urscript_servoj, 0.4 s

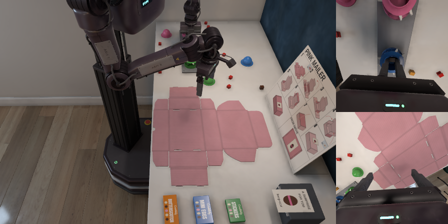R joints 3 -2 -36 110 0 -113 37, 376 2 984, 0 0 -100, 0 -100 0, 110. L joints 47 103 -123 122 -15 -22 29, 107 412 851, 0 0 -100, 86 51 0, 17. Torso joints 866. Base. Camera 630 -743 1698, -33 57 -75, 87 49 -1
servoj([0.0519, -0.0427, -0.6334, 1.9127, -0.0081, -1.9798, 0.6420]) # right
rq_move(0) # right
servoj([0.8164, 1.7923, -2.1494, 2.1238, -0.2623, -0.3853, 0.5065]) # left
rq_move(215) # left
set_torso([0.866])
set_base([0.000, 0.000, 0.0000])

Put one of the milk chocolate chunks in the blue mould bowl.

servoj([0.8170, 1.7895, -2.1478, 2.1210, -0.2670, -0.3822, 0.5108]) # left
rq_move(222) # left
set_base([0.000, 0.000, -0.0004])
